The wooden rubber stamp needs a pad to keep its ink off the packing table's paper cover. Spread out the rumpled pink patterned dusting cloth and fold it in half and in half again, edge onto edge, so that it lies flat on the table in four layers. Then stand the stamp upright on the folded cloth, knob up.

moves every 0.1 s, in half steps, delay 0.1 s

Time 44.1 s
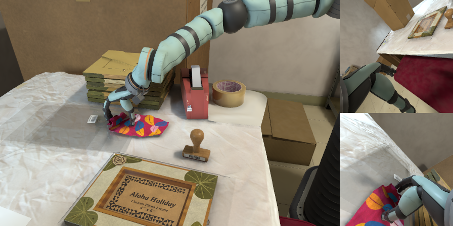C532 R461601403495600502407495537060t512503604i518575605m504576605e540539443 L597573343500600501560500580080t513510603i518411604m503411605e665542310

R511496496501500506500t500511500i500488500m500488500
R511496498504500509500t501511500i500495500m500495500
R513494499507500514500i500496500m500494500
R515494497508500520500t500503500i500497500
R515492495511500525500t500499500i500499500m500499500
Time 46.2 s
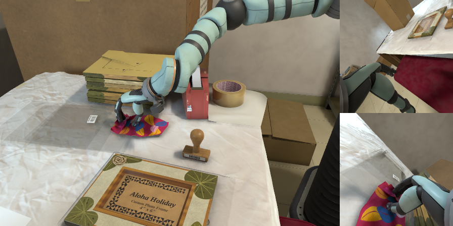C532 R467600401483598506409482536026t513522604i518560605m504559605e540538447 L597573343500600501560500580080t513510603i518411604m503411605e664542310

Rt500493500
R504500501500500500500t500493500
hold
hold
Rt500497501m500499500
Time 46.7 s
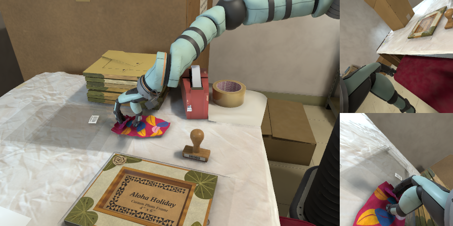C532 R467601400490599504408490537030t512517604i518560605m504560605e540538446 L597573343500600501560500580080t513510603i518411604m503411605e664542310

R502500500500500500500t500494501i500502501m500502500
R502502500499500496500t500485502i500513502m500513502
R504502501497500493500t500476500i500524500m500525501
Rt501474498i500525498m500525500
R504504501499500498500t501478496m500518498
R504504501499500498500t501484495
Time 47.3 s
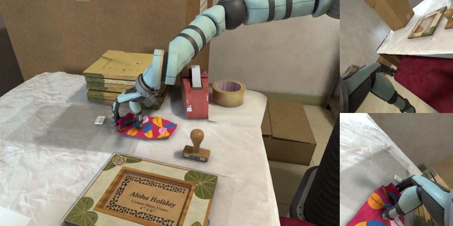C532 R468601400494600502407494537076t512496605i518585605m503584607e540538446 L597573343500600501560500580080t513510603i518411604m503411605e664542310

R506502501500500498500t501490496
R506498499499500498500
R504496499499500498500
R504498501499500496500t502502501
Rt501506503
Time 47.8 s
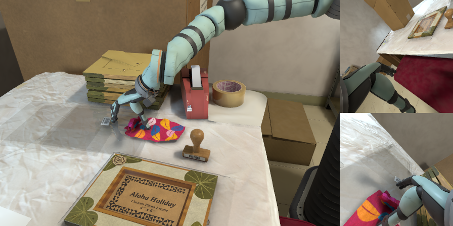C532 R468602400498600501407498537081t513483600i518589604m503591605e540538446 L597573343500600501560500580080t513510603i518411604m503411605e664542310

R506498499499500498500
Rt498504502m500498501
R506500499m500497501
Rm500496501
R506500499
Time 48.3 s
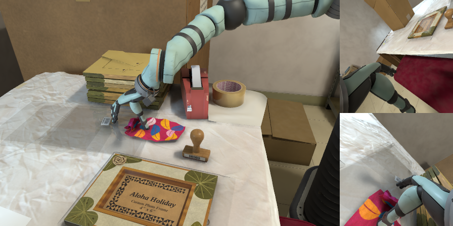C532 R469602400499600500407499537081t513488603i518589604m503592605e540538446 L597573343500600501560500580080t513510603i518411604m503411605e664542310

R506500499t500501500m500495501
Rm500494501
R506500499
Rm500494501
R506500499
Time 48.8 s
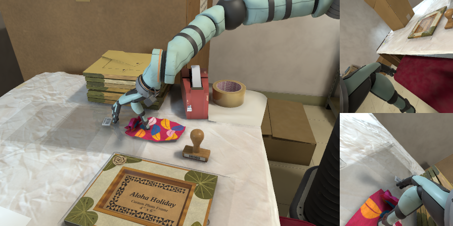C532 R469602400499600500407499537081t513489603i518589604m503591605e540538446 L597573343500600501560500580080t513510603i518411604m503411605e664542310

R508500500m500494502
hold
hold
hold
hold
hold
Rm500494501
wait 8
Rm501495501
hold
hold
hold
Rm500495501
hold
hold
hold
hold
hold
hold
Rm499495501
hold
hold
Rm500496501
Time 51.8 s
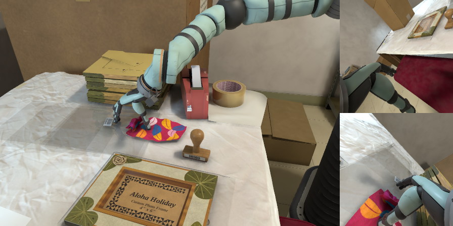C532 R470601399499600500407499537081t513490603i518589604m503590605e540538446 L597573343500600501560500580080t513510603i518411604m503411605e664542310

hold
hold
hold
hold
hold
hold
hold
hold
hold
hold
hold
hold
hold
hold
hold
hold
hold
hold
hold
Rm500497501
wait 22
Rm500496500
hold
Rt500503501i500497501
R504496499501500502500t500512502i500492501m500493501
R506488499504500509500t500517502i500487501m500488501
R506486499505500515500t500515501i500488500m500487500
R506488499506500518500t500512500i500490500m500488500
R506490499507500516500t500509500i500490500m500488500
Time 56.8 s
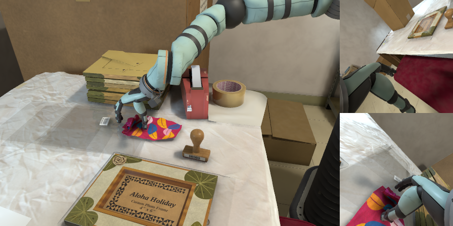C532 R470600399491600503407490537058t513505605i518575606m503577605e540537448 L597573343500600501560500580080t513510603i518411604m503411605e664542310

R506492499505500514500t500504500i500498500m500498500
R506494501504500509500i500500499m500499500
R504494501504500507500t500502500i500497500m500496500
R504496501503500507500t500503500i500496500m500497500
R504496501501500506500t500499500i500499500m500499500
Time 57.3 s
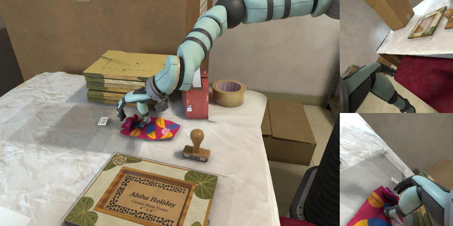C532 R471599399481598508409479536045t513511605i518568605m504569605e540538448 L597573343500600501560500580080t513510603i518411604m503411605e664542310

R504496501503500505500t500500499i500499500m500499500
R504496501503500505500m500498500
R504496499503500507500t500501500
R504496499503500507500
R504496501501500504500
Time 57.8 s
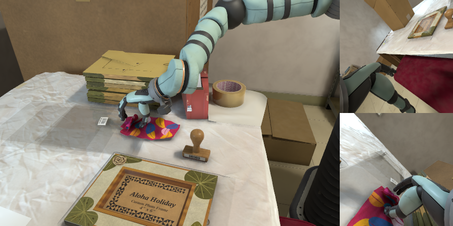C532 R471599399476597509410474535042t513512604i518566605m504567605e540538448 L597573343500600501560500580080t513510603i518411604m503411605e664542310

R504498501501500504500
hold
hold
hold
R502484500496500491500t500504500i500496500m500496500
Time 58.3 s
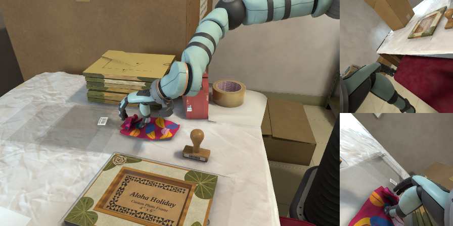C532 R471599399473596510411471535041t513513605i518566605m504566605e540539448 L597573343500600501560500580080t513510603i518411604m503411605e664542310

R500472502492500480500t500509500i500490500m500490500
R490466506491500475500t500511500i500488500m500488500
R481470510489500475500t500503499i500498499m500499499
R473482512489500477500t500508499i500496499m500498499
R468498513490500479500t500503500i500497500m500497500
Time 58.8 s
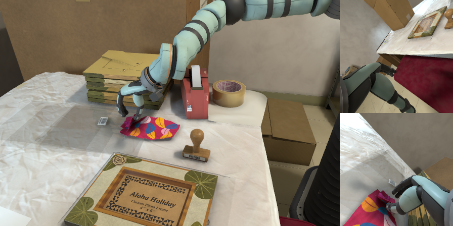C532 R468594400492600503407492537024t513521604i518557605m504558605e540535448 L597573343500600501560500580080t513510603i518411604m503411605e664542310

R477512509492500480500i500497500
R492520506492500480500i500501500m500499500
R503518503492500482500t500506498i500497499m500499499
R511512498493500484500t500501500i500499500m500499500
R511508498496500489500t500504499i500497500m500498500
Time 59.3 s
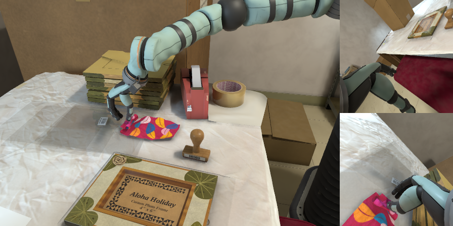C532 R464598402512599495408513536014t513527604i518554605m504554605e540538441 L597573343500600501560500580080t513510603i518411604m503411605e664542310

R506504499497500495500t500506498i500496499m500497499
R504500501t500498500i500501500m500501500
Ri500502501m500501501
Rt500495502
hold
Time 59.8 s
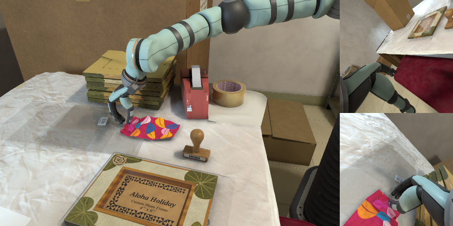C532 R465600401516599493408517536014t513527604i518553605m504554605e540539440 L597573343500600501560500580080t513510603i518411604m503411605e664542310

Rt500499501
R506488499503500507500
R511482498505500514500
R515488497505500514500e499488514
R515498497504500509500
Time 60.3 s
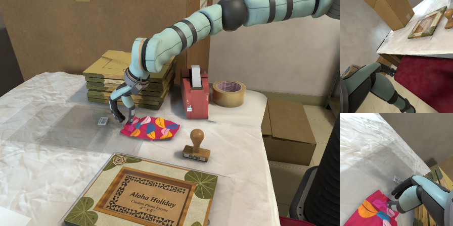C532 R466599401508600496407509536016t513525605i518554606m504554606e540537444 L597573343500600501560500580080t513510603i518411604m503411605e664542310

R511504498504500509500
R506508499504500509500
hold
hold
hold
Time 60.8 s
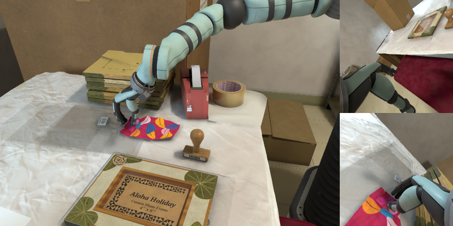C532 R467600401503600499407503536016t513525605i518554606m504554606e540537445 L597573343500600501560500580080t513510603i518411604m503411605e664542310

R506494499504500509500t500506500i500494500m500494500
R511494498506500518500
R511494496505500515500t500506500i500494500m500494500
R511494498504500511500t500506500i500494500m500494500
R511494498506500512500t500506500i500494500m500494500
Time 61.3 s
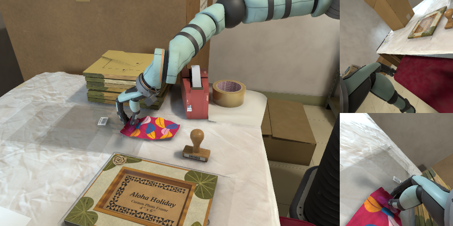C532 R468600400493600502407493537004t513531605i518548606m504547606e540537447 L597573343500600501560500580080t513510603i518411604m503411605e664542310

R511494498506500512500t500506500i500493499m500494499
R509496498t500506499i500493498m500493499
R506496499t500507499i500496499m500498499
Rt500509497i499494498m500497499
R504492501t501514495i499491496m500496497
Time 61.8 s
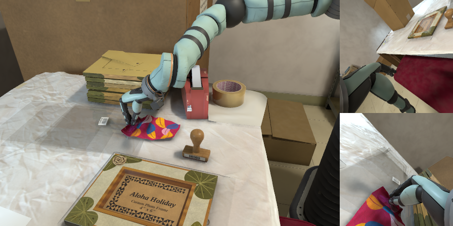C532 R469600400487599505408486536000t513534606i518543606m503542606e540537447 L597573343500600501560500580080t513510603i518411604m503411605e664542310

R500482502499500498500t501517494i498488495m501493497
R497470503497500493500
R493458504496500491500t501516495
R493450504494500488500m500494497
R495448503495500486500
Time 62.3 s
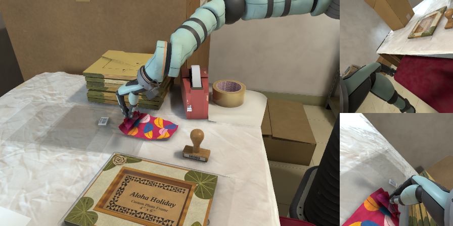C532 R468593400493600503407492536000t512535606i517543606m504541606e540534448 L597573343500600501560500580080t513510603i518411604m503411605e664542310

R500452502494500488500
R502470500497500493500
hold
hold
hold
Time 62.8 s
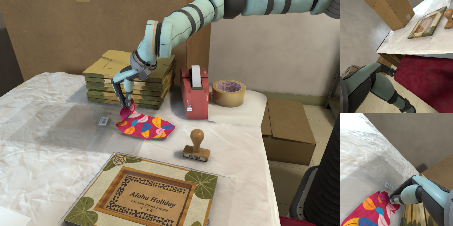C532 R467586400500600500407500537000t512535606i516543606m504541606e540531448 L597573343500600501560500580080t513510603i518411604m503411605e664542310

hold
R513476499
R522456495
R531434491
R541420485
R552416481
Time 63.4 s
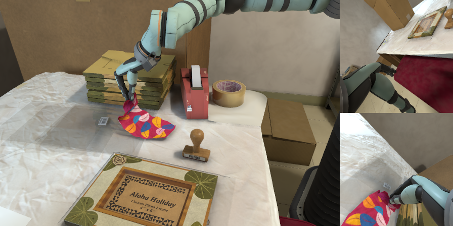C532 R471578399499600500407499536000t512535606i516543606m504541606e540527451 L597573343500600501560500580080t513510603i518411604m503411605e664542310

R561420477
R569426475
R577434471
R577442471
R574450472
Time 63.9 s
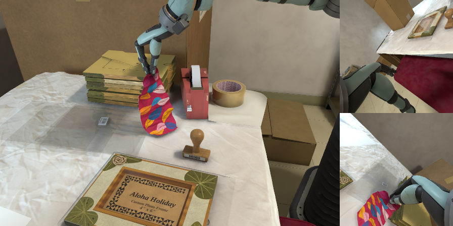C532 R490557392499600500407499536000t512535606i516543606m504541606e541516453 L597573343500600501560500580080t513510603i518411604m503411605e664542310

R558462479
R540474485
R522484493
R509492498
hold
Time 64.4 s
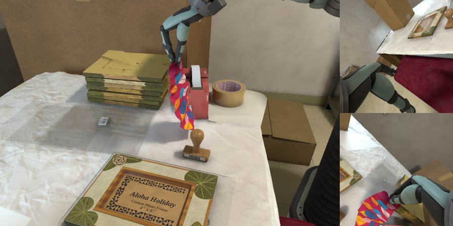C532 R500550388499600500407499536000t512535606i516543606m504541606e541514452 L597573343500600501560500580080t513510603i518411604m503411605e664542310

hold
hold
hold
hold
hold
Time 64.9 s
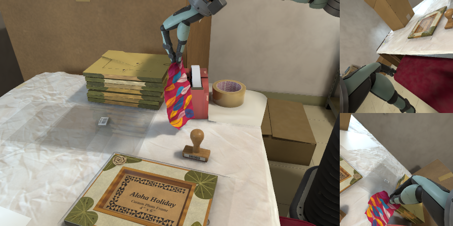C532 R500550387500600500407500537000t512535606i516543606m504541606e541514452 L597573343500600501560500580080t513510603i518411604m503411605e664542310

hold
hold
R504496501
hold
hold
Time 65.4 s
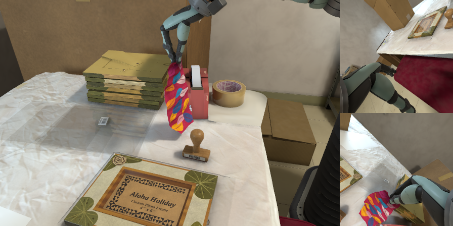C532 R501551387500600500407500537000t512535606i516543606m504541606e541514452 L597573343500600501560500580080t513510603i518411604m503411605e664542310

hold
hold
hold
hold
hold
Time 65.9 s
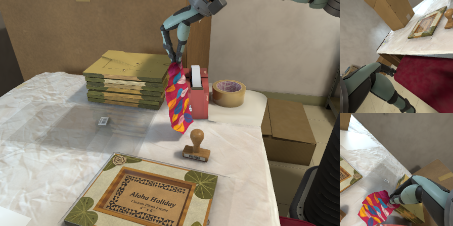C532 R501551387500600500407500537000t512535606i516543606m504541606e541514452 L597573343500600501560500580080t513510603i518411604m503411605e664542310

hold
hold
hold
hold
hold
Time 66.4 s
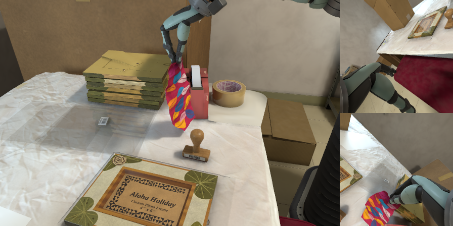C532 R501551387500600500407500537000t512535606i516543606m504541606e541514452 L597573343500600501560500580080t513510603i518411604m503411605e664542310

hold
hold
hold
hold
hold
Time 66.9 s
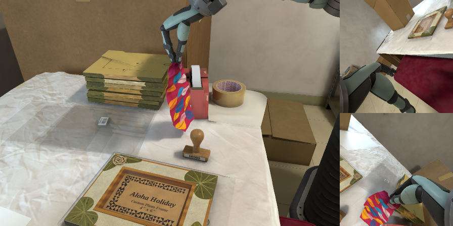C532 R501551387500600500407500537000t512535606i516543606m504541606e541514452 L597573343500600501560500580080t513510603i518411604m503411605e664542310

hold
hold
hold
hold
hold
